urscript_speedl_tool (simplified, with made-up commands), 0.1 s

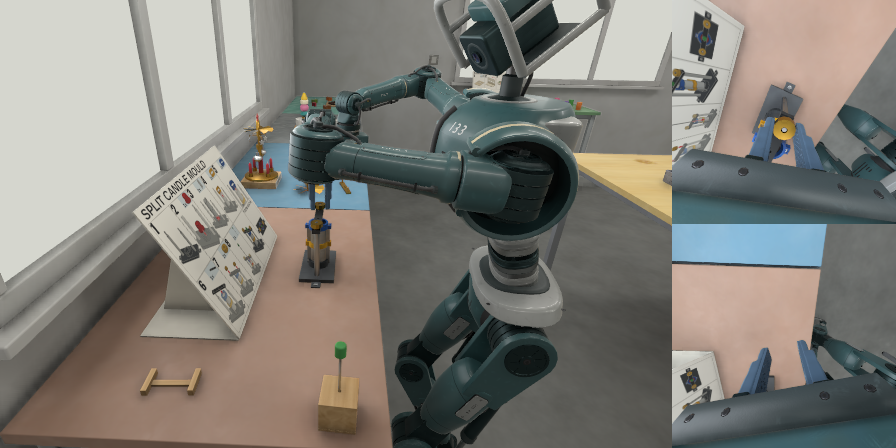R 40 385 1134, 0 100 -1, 98 0 22, 38. L -35 399 931, -1 100 1, 99 1 15, 27. Base. Camera 558, 1 44 90, 100 -2 0

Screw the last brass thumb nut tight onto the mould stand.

right: speedl(in_tool([0.000, 0.000, 0.000, 0.00, 0.00, 0.00]), a=5)
right: rq_move(167)
left: speedl(in_tool([-0.003, 0.005, 0.001, 0.01, 0.04, 0.02]), a=5)
left: rq_move(209)
set_base([0.000, 0.000, 0.00])
